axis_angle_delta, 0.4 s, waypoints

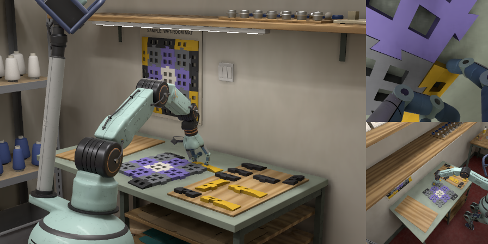R 655 187 14, 23 -2 -97, 97 -9 24, 54, tips 0 29 103, 34 17 146, -34 16 147. Base. Camera -1078 -1336 749, 71 66 -23, 68 -73 0

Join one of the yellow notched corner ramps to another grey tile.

position: 0.0 0.0 -0.1; gripper: 7.5; thumb: 0.0 0.0 -0.1; index: 1.2 0.7 0.0; middle: -1.3 0.8 0.0
base: 0.0 0.0 0.0
